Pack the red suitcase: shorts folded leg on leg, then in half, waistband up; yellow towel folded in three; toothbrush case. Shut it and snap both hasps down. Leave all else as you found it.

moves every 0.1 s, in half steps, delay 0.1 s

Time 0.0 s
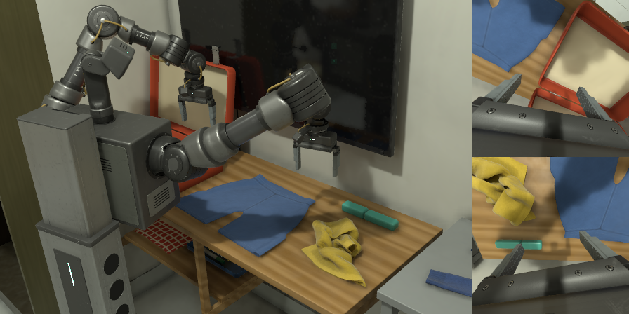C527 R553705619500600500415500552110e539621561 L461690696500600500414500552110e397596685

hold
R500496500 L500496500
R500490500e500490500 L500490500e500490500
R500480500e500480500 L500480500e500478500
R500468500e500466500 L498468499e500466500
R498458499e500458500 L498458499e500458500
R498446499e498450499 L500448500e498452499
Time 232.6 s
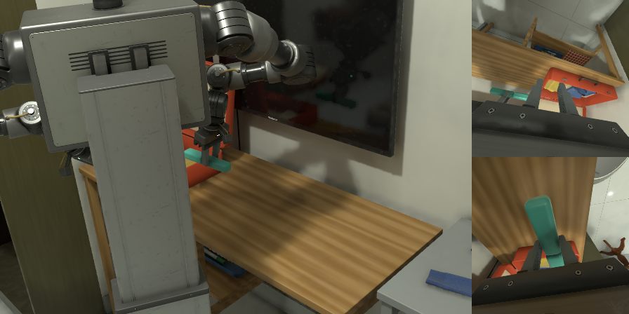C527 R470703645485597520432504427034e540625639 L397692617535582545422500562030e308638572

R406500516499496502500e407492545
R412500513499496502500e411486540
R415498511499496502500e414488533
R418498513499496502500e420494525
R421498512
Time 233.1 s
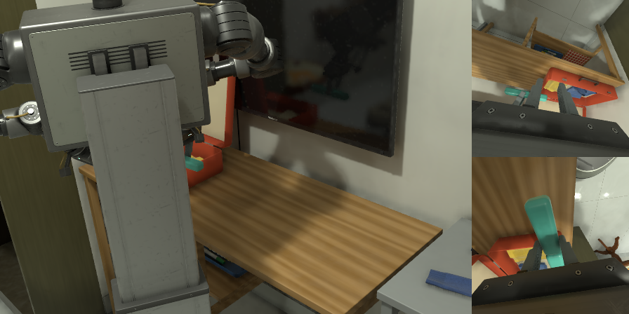C527 R448703649484597518434503425034e518623650 L397692617536582545422500562030e308638572

R426500510499496502500
R431498508
R437500506499498502500
R441498505499498502500
R446498505
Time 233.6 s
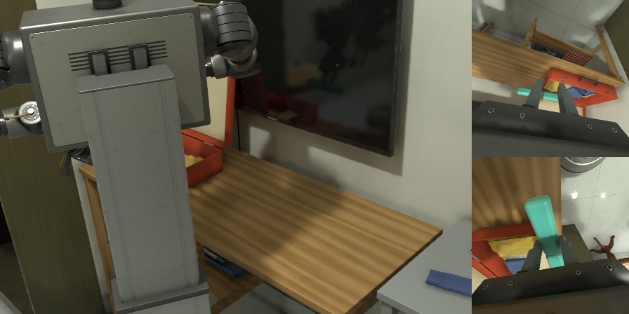C527 R431703651482597517436502423034e502624653 L397692617536582545422500562030e308638572

R450498505499498502500
R459500504499498502500
R475500502
hold
hold
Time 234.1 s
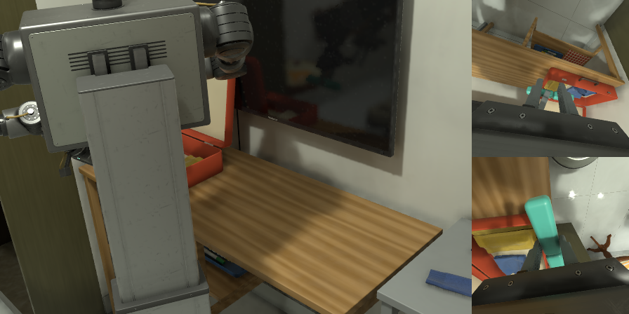C527 R420703652481597516437500422034e492624653 L397692617536582545422500562030e308638572

hold
hold
B500500501
B502500509
B504500525
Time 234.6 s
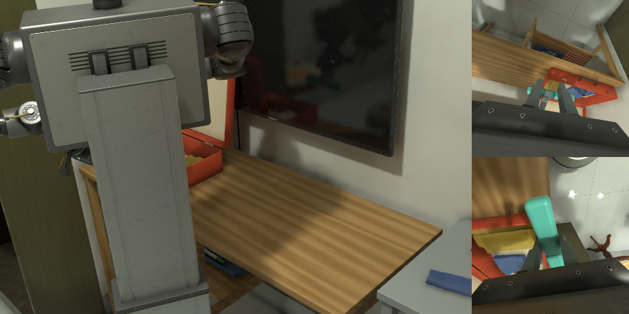C527 R419703652481597516438500422034e492624653 L396692617535582545422500562030e308638572

R498500499 B507500545
R494500499 L496500500 B509501562
B511501570
L494500498 B511501574
B511501569
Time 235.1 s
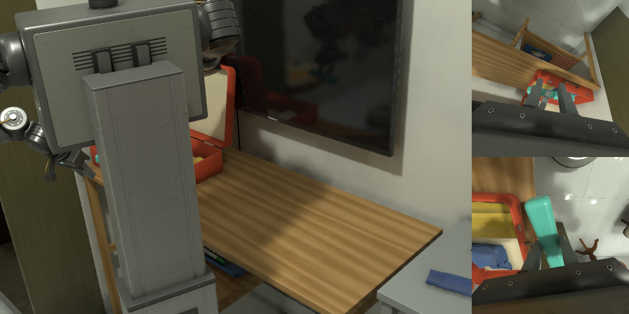C527 R398703651478597512452500412034e472624662 L381692613527582550412500548030e302638555

R503498499500498500500 B510501560
L504498500 B507500544
R504500502500500500500 B504500525
B506500508
L504500502 B517500498
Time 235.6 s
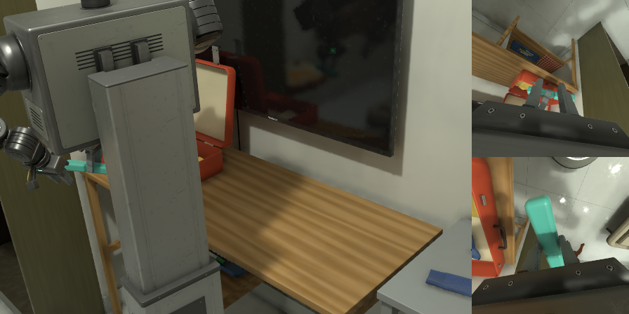C527 R378703646477597508467500406034e447624670 L368692605519582554406500533030e299638533

R503500503 L505500504 B532500499
B546500503
B556501506
B561501506
B561501505
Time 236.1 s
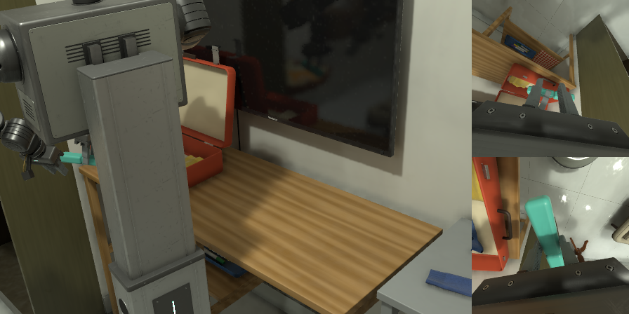C527 R369703664477597509465500406034e439624684 L358692623519582554406500535030e290638550

B556501503
L503498497500500500500 B545501503
B533502503
B517501502
B505501495
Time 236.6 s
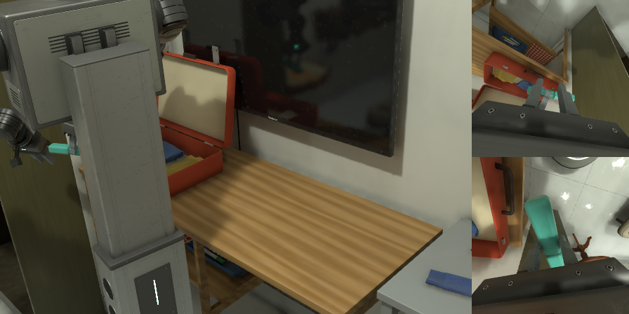C527 R353704684477597508466500406034e422624707 L343692643520582554406500534030e274638571

B501501480
R507494494 L507496494 B503501463
B506501448
R502504510 B507501436
R501504509 L501502509 B508501428
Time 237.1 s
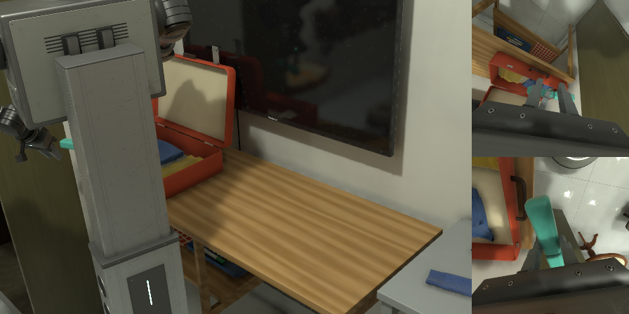C527 R368703691478597511454500411034e438624705 L352692652526582551411500546030e273638590

B509501425
R504496495 B509501424
B508501428
B507501436
B506501447
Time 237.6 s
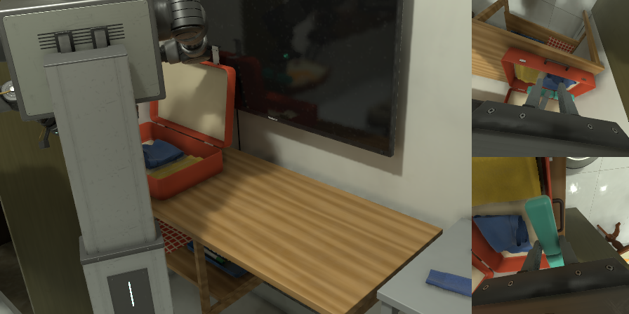C527 R394703701481597516435500424034e463624700 L370692667537582544424500565030e278638622

R496500498 B504501462
L497500497 B502501478
R495498496
hold
hold
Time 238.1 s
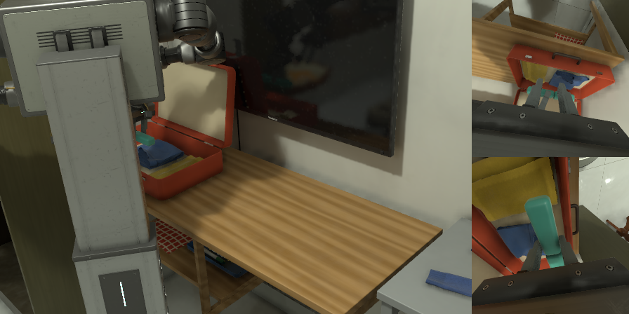C527 R405703703483597518428500431034e477624694 L378692672541582540431500572030e283638639

L497500501
hold
hold
hold
hold
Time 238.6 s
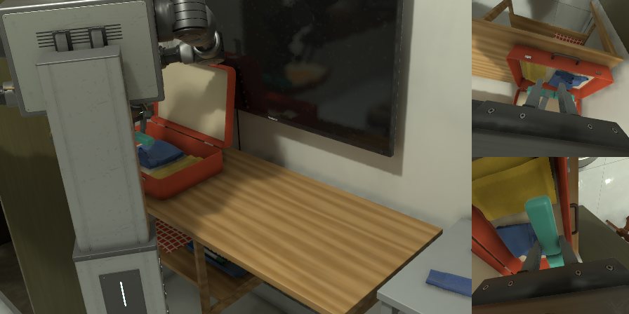C527 R404703703483597518428500431034e476624694 L377692672541582540431500572030e283638638

hold
hold
hold
R495504507 B500500500
R488508512
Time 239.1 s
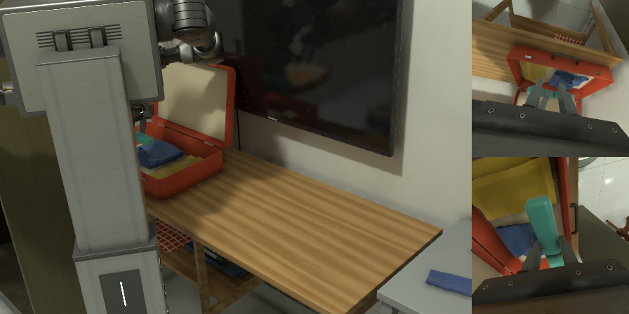C527 R404703704483597518428500431034e476624694 L377692672541582540431500572030e283638638

R481512518
R477516523
R475522528
R474526530
R471530531
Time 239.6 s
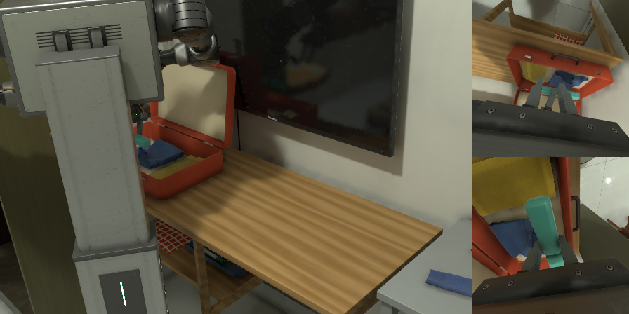C527 R399708709483597518428500430034e470625694 L377692672541582540431500572030e283638638

R471536531
R471540531
R473544532
R475546528
R476550525
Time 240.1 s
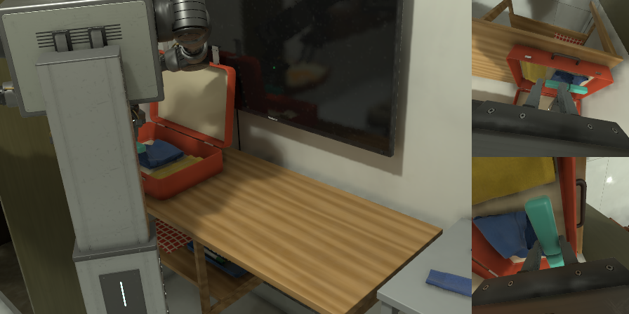C527 R393716716483597517428500430034e463628692 L377692672541582540431500572030e283638638

R481552520
R483554519
R486554513
R489554511
R492552508
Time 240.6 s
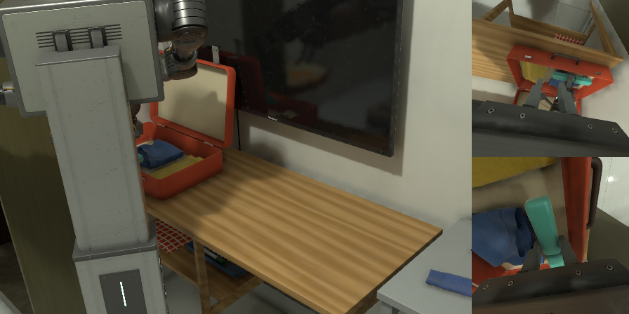C527 R388730721483597518428500431034e451633687 L377692672541582540431500572030e283638638

R496548505
R497542501
R501536503
R500530500
R502524501
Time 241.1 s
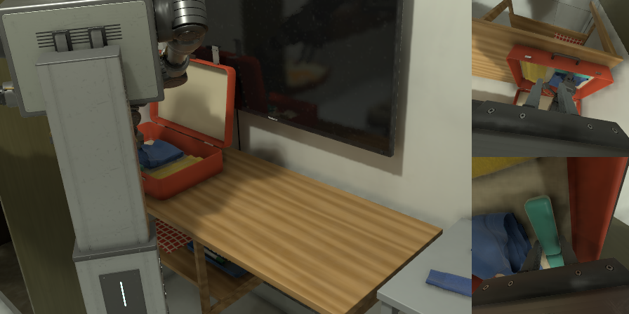C527 R388739722483597518428500431034e444637682 L377692672541582540431500572030e283638638

hold
R501506498
hold
hold
R500500500500500500497
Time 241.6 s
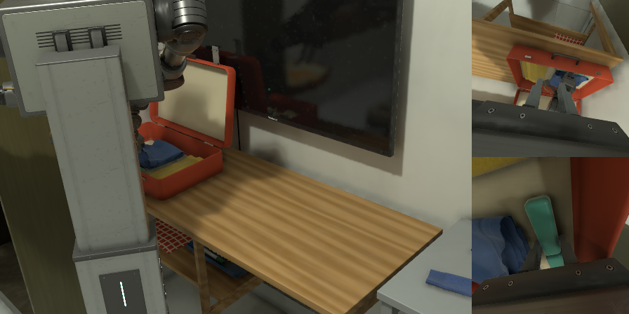C527 R388742721483597518428500431034e441638680 L377692672541582540431500572030e283638638

R500500500500500500516
hold
hold
hold
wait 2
R500486500
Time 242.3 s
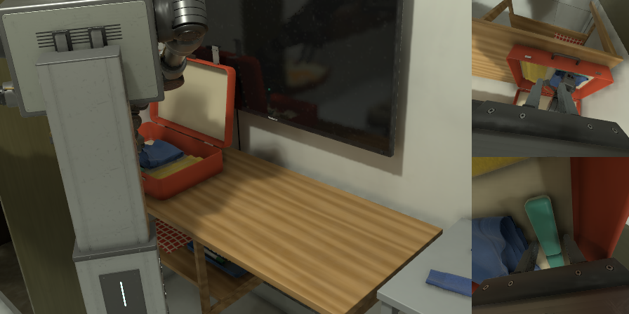C527 R388742721483597518428500431050e441638680 L377692672541582540431500572030e283638638

R500472500e519484521
R502460501
R505456498
R504452495
R504448495
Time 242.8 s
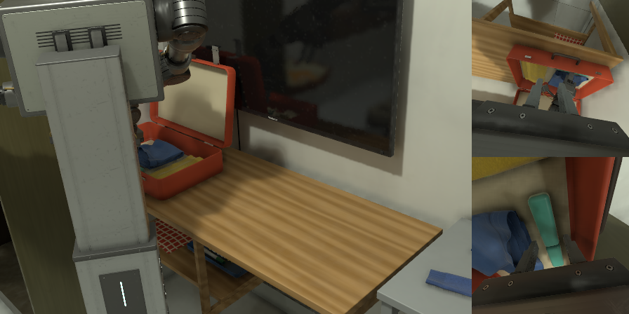C527 R388733721483597518428500431050e448634686 L377692672541582540431500572030e283638638

R504446495
R507448494
R509448493
R510452491
R513456490501500503500
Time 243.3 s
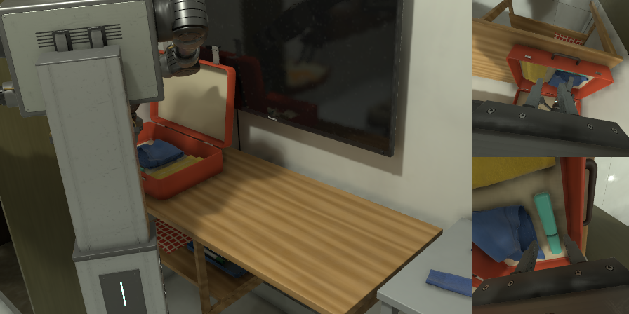C527 R390721720483597518428500431050e456630690 L377692672541582540431500572030e283638638

R515462489507500505500e544486514
R523466488510502507500
R529468484513502510500
R541472480515502511500
R551474476517502512500
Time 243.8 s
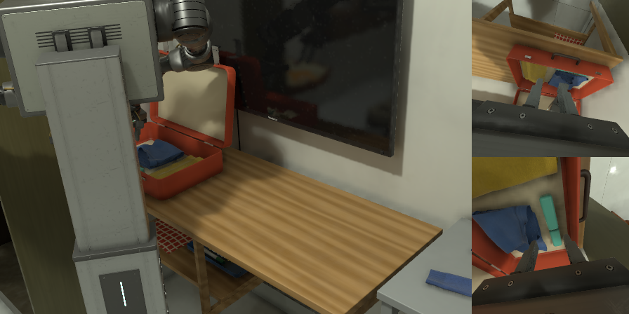C527 R395713717478594526427502431050e471628692 L377692672541582540431500572030e283638638

R562474472519502512500
R572474470519502512500
R579476466519502512500
R586478467519502512500e625498462
R590478467518502514500e629492453
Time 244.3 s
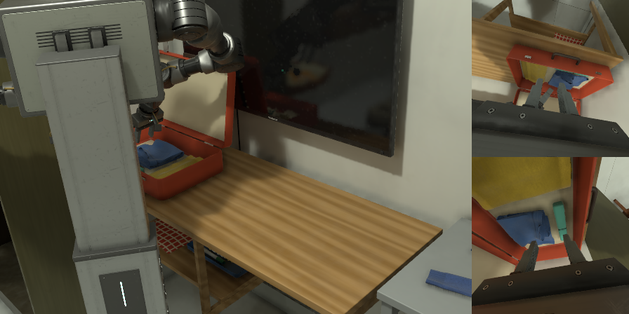C527 R412707710469586540426505433050e497629687 L377692672541582540431500572030e283638638

R593478466520502515500e632490441
R593476466520502515500
R594476468521502513500
R591472476521502513500
R587470479522502514500
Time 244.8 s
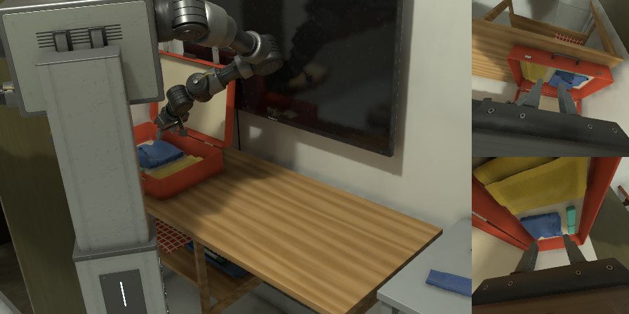C527 R432702703462577552424506435050e521627675 L377692672541582540431500572030e283638638

R583468483521508518500
R582468487520514519500
R583466490519518521500e558490425
R587464489520518519500
R588464492520518519500
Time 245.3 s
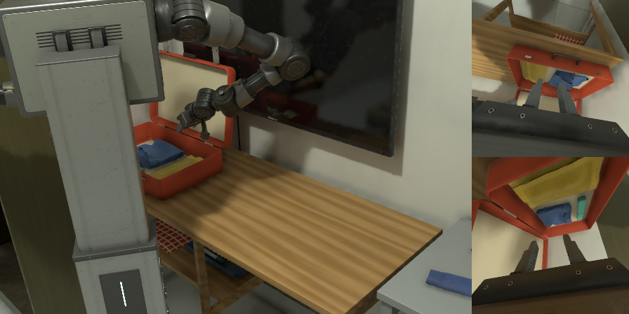C527 R451694699458563565418504443050e539626655 L377692672541582540431500572030e283638638

R585466495518518519500
R579466499517518520500
R575466504517518520500
R566466509516518518500
R560466512516516518500
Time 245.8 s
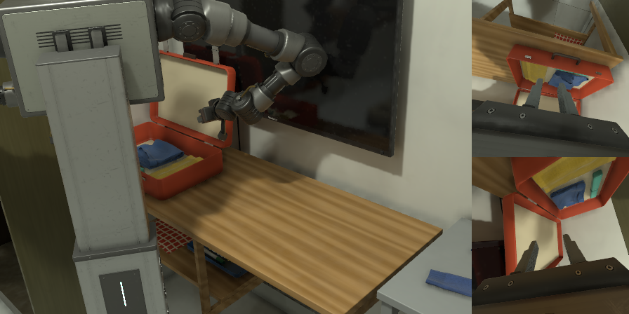C527 R472685698460545580410496457050e550619641 L377692672541582540431500572030e283638638

R551466517515512515500
R545468521517510516500
R538468523518506514500
R534468523518504514500
R532468522519504512500e504492502
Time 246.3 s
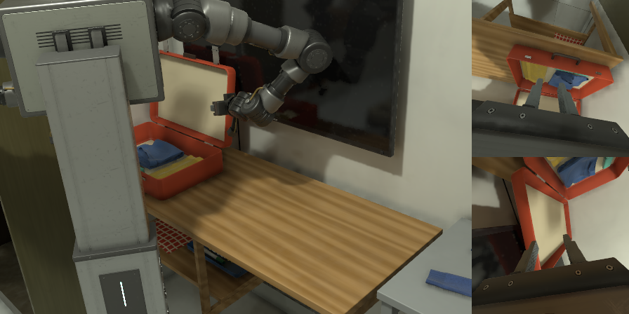C527 R481678702462530587408490463050e553616638 L377692672541582540431500572030e283638638

R532470522517504512500
R528472521517502512500
R526474520515502511500
R523474518513502510500
R521476518512502507500
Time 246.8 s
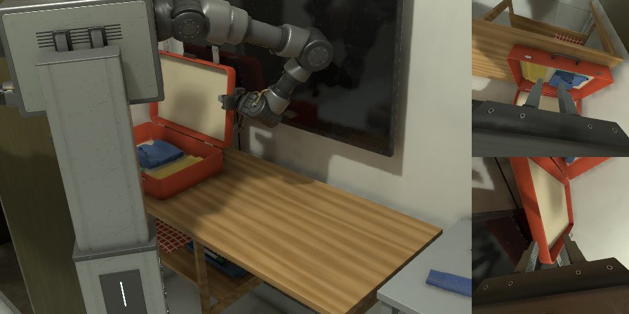C527 R489671708461514591408486463050e553615637 L377692672541582540431500572030e283638638

R519478517512502507500
R516482513510502507500
R509490508
R505496504
hold
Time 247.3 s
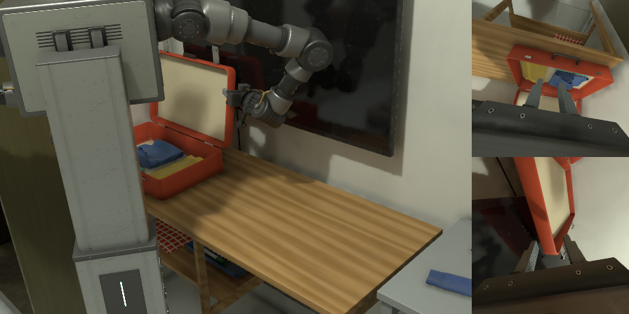C527 R492668711462507592408484463050e553615637 L377692672541582540431500572030e283638638

hold
hold
R499500508500500500513
R499502517
R499502528
R498502534499500502500
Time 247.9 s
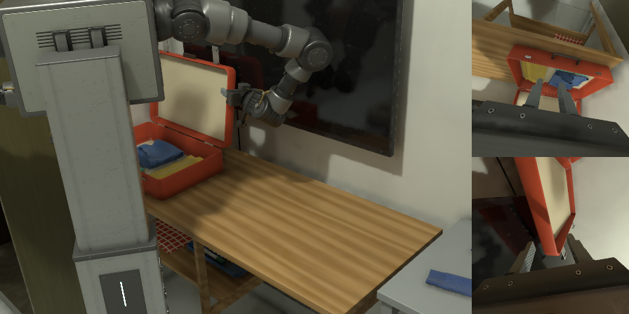C527 R492668713462506592408484463063e553615638 L377692672541582540431500572030e283638638

R497502538
R495504542
R493504543
R488502543
R486502538
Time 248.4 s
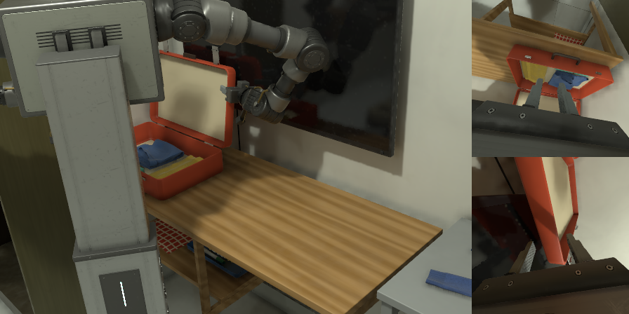C527 R491669722462506592408484463063e551616641 L377692672541582540431500572030e283638638

R488502534
R488502528
R489502521
R493500512
R498500506
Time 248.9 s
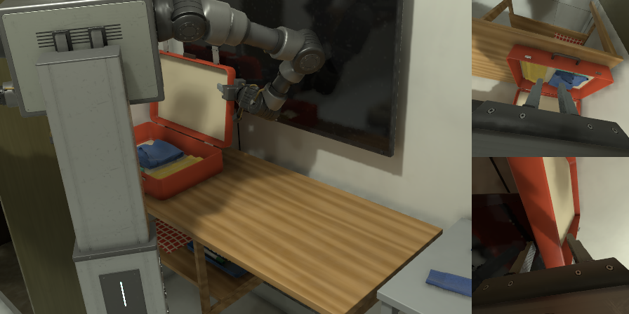C527 R488669729462506592408484463063e549619645 L377692672541582540431500572030e283638638

hold
hold
R498498499500500500484
R497498497
R495498496501500498500
R494498493503500497500
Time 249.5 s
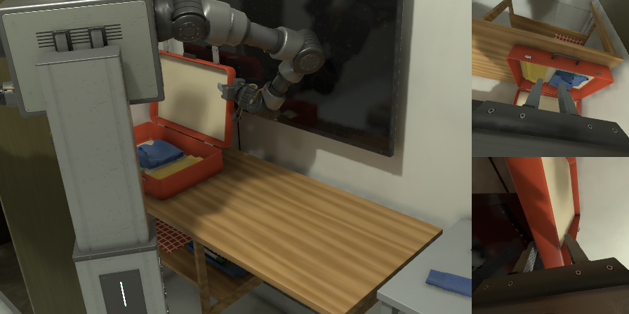C527 R487669729462506592408484463047e549619645 L377692672541582540431500572030e283638638

R492496492504498495500
R489496489504496495500e498500506
R487496486504496495500
R487494486507498494500
R488496488506498496500
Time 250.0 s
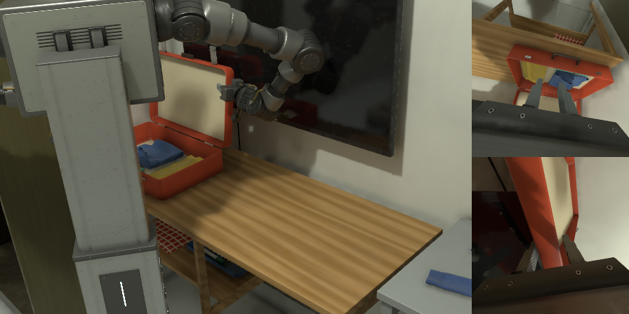C527 R485668727460504592409489461047e549619645 L377692672541582540431500572030e283638638

R491496492504498495500
R494498493
hold
hold
hold
R494498493503498497500
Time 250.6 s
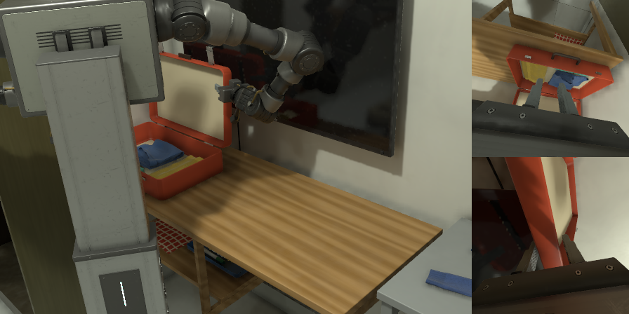C527 R484668725460504591409491460047e548619645 L377692672541582540431500572030e283638638

R486496487507498494500
R480494481510496491500
R477494477510496491500
R476494475511494489500
R472496473512494488500
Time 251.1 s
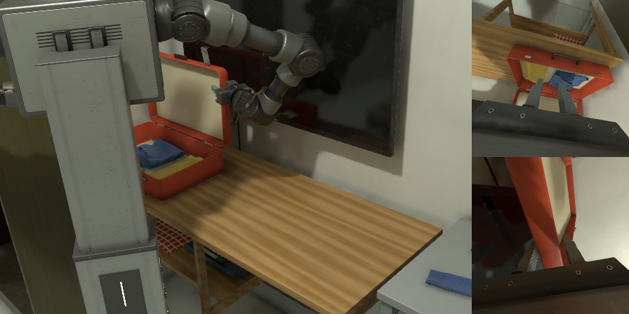C527 R480667721457500590410500457047e548622644 L377692672541582540431500572030e283638638

R471498470513494486500
R468498467513492484500
R465500465516492483500
R464502463517492481500
R463504460517492481500
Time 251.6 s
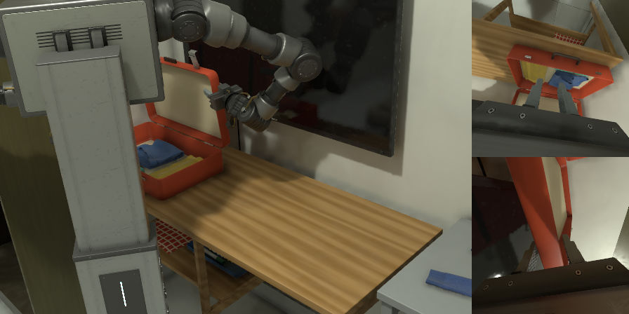C527 R473666715452496588413515453047e547624644 L377692672541582540431500572030e283638638

R461504459517492481500
R459508459518490479500
R458512456516490477500
R458516456517490475500
R458520456517490475500
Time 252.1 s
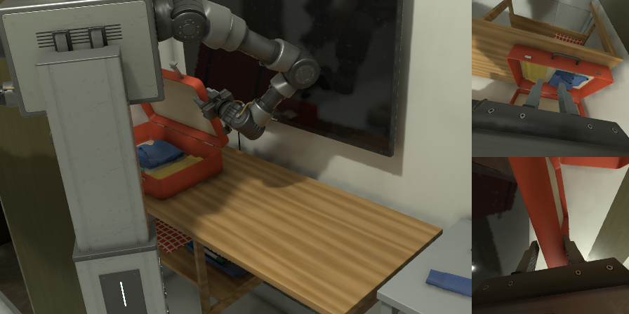C527 R464668705445493583421536451047e544629642 L377692672541582540431500572030e283638638

R458524456519490476500
R459526454519490476500
R461530455517492475500
R462534456516492472500
R462536458516492472500
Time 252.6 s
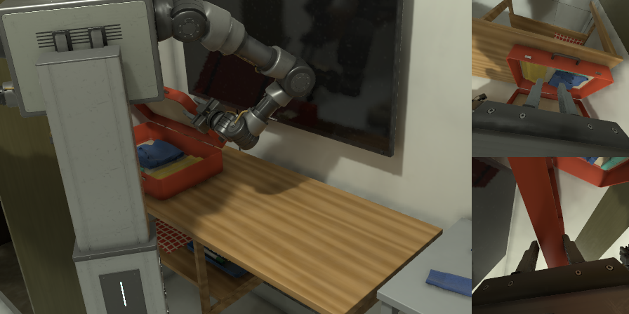C527 R454674694438493578434558452047e541635641 L377692672541582540431500572030e283638638

R463540458516490472500
R465542459516492472500
R468546463516492472500
R469546465516494472500
R470548468518496473500
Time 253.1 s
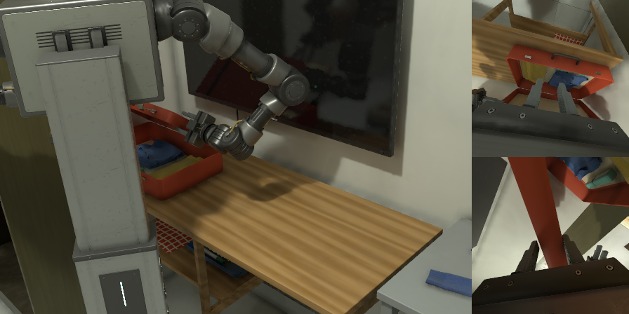C527 R446684685432498573453577458047e536641640 L377692672541582540431500572030e283638638

R474548469519498476500
R477548473518498477500
R480546476518500479500
R481546479517500481500
R482546481519500482500e471534472
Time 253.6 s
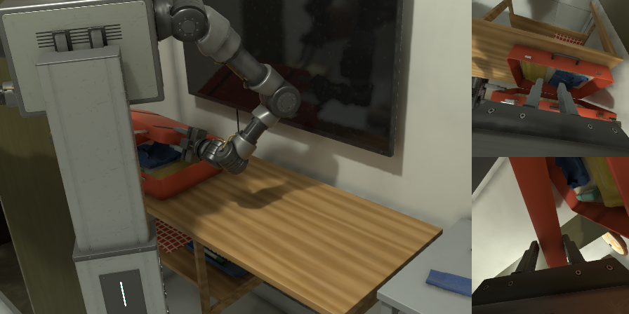C527 R439697678431500572471591472047e527651636 L377692672541582540431500572030e283638638

R483544484518500484500
R487542486516500483500
R488540488513500484500
R489538489513500486500
R491536492512500488500
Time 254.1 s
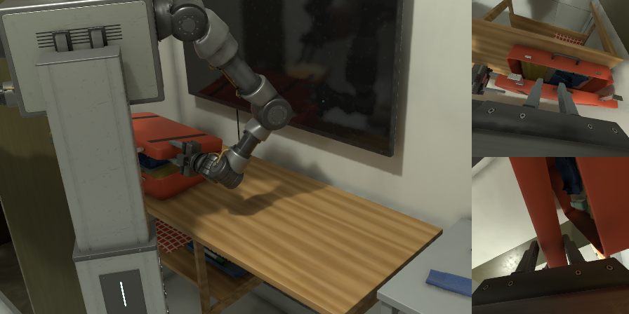C527 R436706675431500572482597483047e522656631 L377692672541582540431500572030e283638638

R492532492512500488500e477518477
R492528492511500489500e482516475
R494526493508500491500e483514480
R495522496508498492500e483512488
R497514497
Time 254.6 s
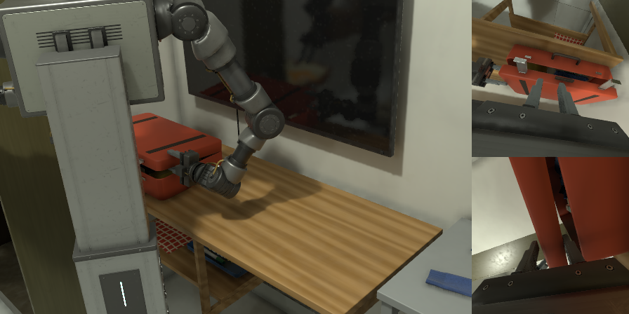C527 R435714674431500572492599492047e516662626 L377692672541582540431500572030e283638638

R498506499503500497500
hold
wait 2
R501500498
R502502496500500500500
R505504493501500498500
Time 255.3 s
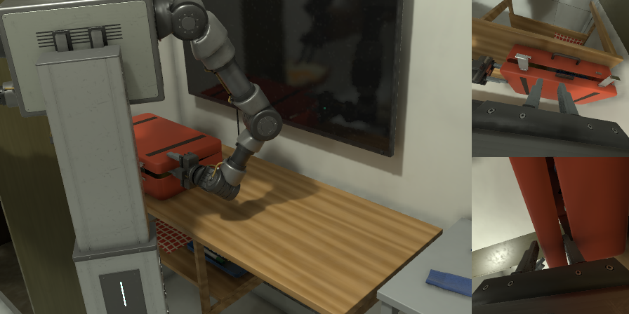C527 R435715674431500572493600494047e514662625 L377692672541582540431500572030e283638638

R506504492
R507504490503500499500
R508504491503500499500
R508504491
R508502491
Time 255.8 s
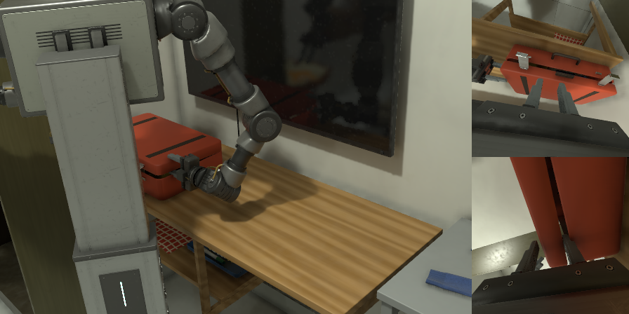C527 R436716672431500572494600495047e514663624 L377692672541582540431500572030e283638638

R509500489
R510500487
R513500486e515494485
R513500486e516494483
R515500485e516494483
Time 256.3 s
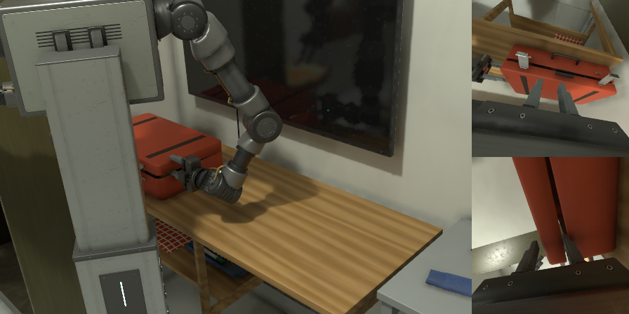C527 R437716671431499572495600496047e516662621 L377692672541582540431500572030e283638638

R517498481
R519496480
R519496482497500501500
R517496486
R514496488497500501500
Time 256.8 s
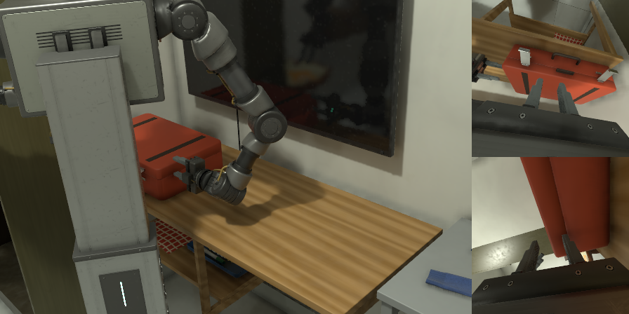C527 R441716667431500572495600495047e518661619 L377692672541582540431500572030e283638638

R508496492
hold
hold
hold
R500496500498500499460 L504502500500500500470
R500490500497500497460 L508502497499500502500
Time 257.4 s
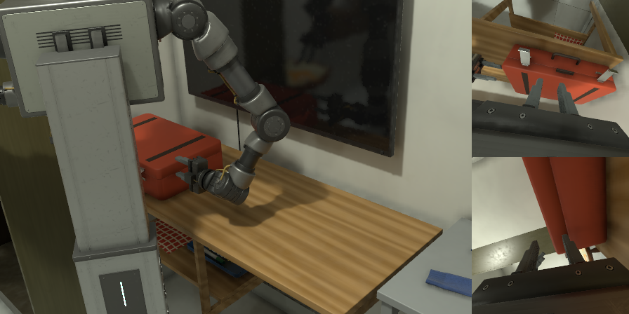C527 R443715665431500572494600494047e520660618 L377692672541582540431500572030e283638639

R501484503496500494460 L513504495
R499480502497498492464 L516504494497500503500
R500476504496498490500 L518508494
R498474504494498489500 L518506494497500503500
R498470504493500486500 L518508494
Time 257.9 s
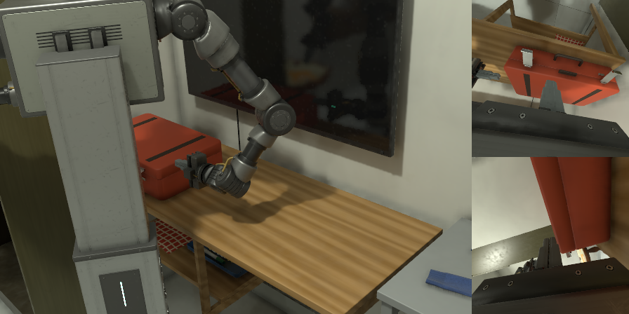C527 R443711666430507572500600491000e527655623 L380693671540583538431500572000e288639642

R498468504493500486500 L520508493498500504500
R498470506492500483500 L521512492497500503500
R497474507490498483500 L524512490496500505500
R496480509488498482500 L523514492496500505500
R495486511488498482500 L525514493496500505500
